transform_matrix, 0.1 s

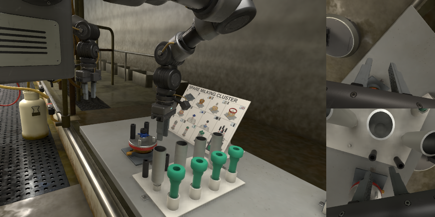R 480 -168 153, -1 0 -100, -99 -13 1, 35. L 499 261 214, 0 0 -100, 99 11 0, 35. Base. Camera -111 -530 460, 81 51 -29, 55 -83 7
right matrix: 0.132 -0.991 -0.007 0.480 -0.991 -0.132 -0.002 -0.168 0.001 0.007 -1.000 0.153; gripper: 0.035
left matrix: -0.108 0.994 0.001 0.499 0.994 0.108 -0.003 0.261 -0.003 0.001 -1.000 0.214; gripper: 0.035
base: 0.000 0.000 0.000

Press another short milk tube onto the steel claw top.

right matrix: -0.034 -0.999 0.001 0.493 -0.999 0.034 -0.001 -0.175 0.001 -0.001 -1.000 0.118
left matrix: -0.109 0.994 -0.001 0.500 0.994 0.109 0.000 0.260 0.001 -0.001 -1.000 0.214
